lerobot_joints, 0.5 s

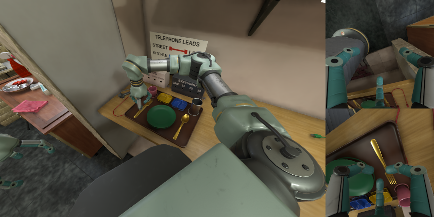R joints 88 33 -90 94 -126 107 -126, 529 -163 862, 0 0 -100, 89 -46 0, 30, tips 0 -23 132, 20 11 133, -20 12 133. L joints 98 59 -90 119 -121 115 62, 417 289 931, 0 0 -100, 77 63 -1, 101, tips 0 59 147, 51 -30 147, -51 -29 147. Torso joints 295. Base. Head -31 49. Camera 93 -40 1327, 56 -34 -75, -52 -85 0
{"right_j1.pos": 88.0, "right_j2.pos": 33.2, "right_j3.pos": -90.2, "right_j4.pos": 93.9, "right_j5.pos": -126.3, "right_j6.pos": 107.5, "right_j7.pos": -126.3, "right_grip.pos": 21, "right_thumb_x.pos": 0.0, "right_thumb_y.pos": -23.0, "right_thumb_z.pos": 132.4, "right_index_x.pos": 20.3, "right_index_y.pos": 11.3, "right_index_z.pos": 132.8, "right_middle_x.pos": -19.8, "right_middle_y.pos": 11.8, "right_middle_z.pos": 132.8, "left_j1.pos": 97.6, "left_j2.pos": 59.3, "left_j3.pos": -89.8, "left_j4.pos": 119.5, "left_j5.pos": -121.3, "left_j6.pos": 114.9, "left_j7.pos": 61.7, "left_grip.pos": 71, "left_thumb_x.pos": 0.0, "left_thumb_y.pos": 58.6, "left_thumb_z.pos": 147.0, "left_index_x.pos": 50.9, "left_index_y.pos": -29.5, "left_index_z.pos": 146.6, "left_middle_x.pos": -50.9, "left_middle_y.pos": -29.3, "left_middle_z.pos": 146.6, "t1.pos": 294.8, "forward.pos": 0.0, "left.pos": 0.0, "turn_left.pos": 0.0, "pan.pos": -31.4, "tilt.pos": 48.6}

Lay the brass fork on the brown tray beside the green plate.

{"right_j1.pos": 94.3, "right_j2.pos": 28.4, "right_j3.pos": -85.6, "right_j4.pos": 106.3, "right_j5.pos": -123.8, "right_j6.pos": 116.8, "right_j7.pos": -113.6, "right_grip.pos": 21, "right_thumb_x.pos": 0.0, "right_thumb_y.pos": -23.2, "right_thumb_z.pos": 132.4, "right_index_x.pos": 20.0, "right_index_y.pos": 11.6, "right_index_z.pos": 133.0, "right_middle_x.pos": -20.0, "right_middle_y.pos": 11.8, "right_middle_z.pos": 132.6, "left_j1.pos": 97.9, "left_j2.pos": 59.2, "left_j3.pos": -89.8, "left_j4.pos": 119.4, "left_j5.pos": -121.2, "left_j6.pos": 115.1, "left_j7.pos": 61.5, "left_grip.pos": 71, "left_thumb_x.pos": 0.0, "left_thumb_y.pos": 58.6, "left_thumb_z.pos": 147.0, "left_index_x.pos": 51.5, "left_index_y.pos": -29.8, "left_index_z.pos": 146.5, "left_middle_x.pos": -51.7, "left_middle_y.pos": -29.0, "left_middle_z.pos": 146.5, "t1.pos": 292.7, "forward.pos": 0.2, "left.pos": 0.1, "turn_left.pos": 0.0, "pan.pos": -31.3, "tilt.pos": 48.6}
